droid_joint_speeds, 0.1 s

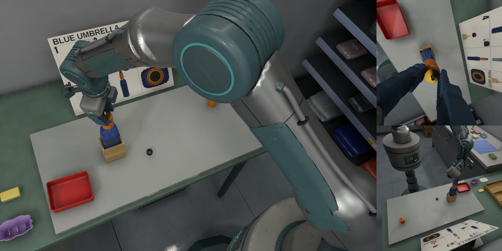R joints -12 48 87 -17 42 168, 670 82 283, 11 -18 -98, 58 -79 21, 28. Torso joints 398. Base. Camera 219 310 1015, 30 -43 -85, -69 -71 12

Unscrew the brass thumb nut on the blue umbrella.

[0.08, -0.10, 0.22, 0.30, -0.49, -2.26, 0.98, 0.000, 0.000, 0.000, 0.00]
